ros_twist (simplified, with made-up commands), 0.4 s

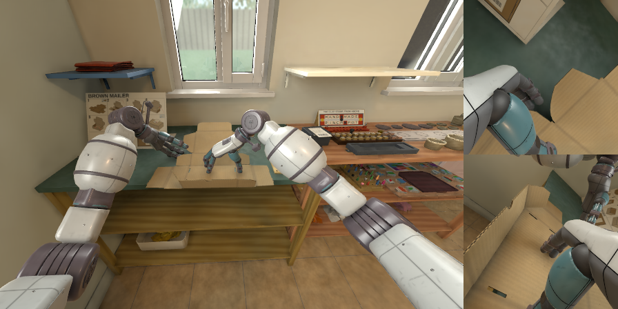R 817 -1 21, 15 0 -99, 10 100 1, 114, tips 22 -10 152, 30 125 155, 6 126 155. L 921 193 63, 3 -87 -49, -54 -43 72, 75, tips 21 -10 153, 30 -106 154, 6 -106 154. Base. Head -3 33. Camera 265 -5 444, 84 -4 -53, -5 -100 0

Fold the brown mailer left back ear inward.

right_twist: {linear: {x: 0.000, y: 0.000, z: 0.000}, angular: {x: 0.00, y: 0.00, z: 0.00}}
right_gripper: {position: 0.099}
right_thumb: {thumb_x: 0.000, thumb_y: 0.002, thumb_z: 0.002}
right_index: {index_x: 0.000, index_y: 0.000, index_z: 0.000}
right_middle: {middle_x: 0.000, middle_y: 0.002, middle_z: -0.003}
left_twist: {linear: {x: -0.072, y: -0.011, z: 0.050}, angular: {x: -0.05, y: -0.30, z: -0.15}}
left_gripper: {position: 0.076}
left_thumb: {thumb_x: 0.000, thumb_y: 0.000, thumb_z: 0.000}
left_index: {index_x: 0.000, index_y: 0.000, index_z: 0.000}
left_middle: {middle_x: 0.000, middle_y: 0.000, middle_z: 0.000}
cmd_vel: {linear: {x: 0.000, y: 0.000}, angular: {z: 0.000}}
head: {pan: 0.00, tilt: 0.00}
